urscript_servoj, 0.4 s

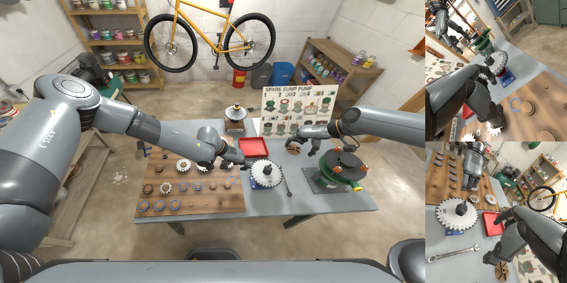R joints 59 100 -78 112 123 -36 -46, 504 -357 208, 0 -1 -100, 61 80 -1, 50, tips 16 1 124, 28 91 125, 6 44 75, -13 40 66. L joints 89 35 -114 106 73 -11 9, 460 -94 120, 2 -4 -100, -4 100 -4, 31, tips 17 -14 109, 27 -79 110, 6 -44 75, -13 -40 67. Torso joints 797. Base. Head 0 50. Camera 127 0 707, 64 0 -77, 0 -100 0
servoj([1.0215, 1.7448, -1.3579, 1.9583, 2.1488, -0.6260, -0.8073]) # right
rq_move(123) # right
set_thumb([0.016, 0.001, 0.124]) # right
set_index([0.028, 0.091, 0.125]) # right
set_middle([0.006, 0.044, 0.075]) # right
set_ring([-0.013, 0.040, 0.066]) # right
servoj([1.5565, 0.6155, -1.9811, 1.8439, 1.2775, -0.1952, 0.1650]) # left
rq_move(173) # left
set_thumb([0.017, -0.014, 0.109]) # left
set_index([0.027, -0.079, 0.110]) # left
set_middle([0.006, -0.044, 0.075]) # left
set_ring([-0.013, -0.040, 0.067]) # left
set_torso([0.797])
set_base([0.000, 0.000, 0.0000])
set_head([-0.0010, 0.8800])

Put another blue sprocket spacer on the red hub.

servoj([1.0189, 1.7454, -1.3523, 1.9578, 2.1498, -0.6291, -0.8066]) # right
set_thumb([0.017, 0.002, 0.124]) # right
servoj([1.4291, 0.5545, -1.7912, 1.6780, 1.8556, -0.4304, -0.6352]) # left
rq_move(174) # left
set_index([0.027, -0.078, 0.110]) # left
set_ring([-0.014, -0.040, 0.067]) # left
set_torso([0.796])
set_base([0.000, 0.000, 0.0004])
set_head([-0.0026, 0.8798])
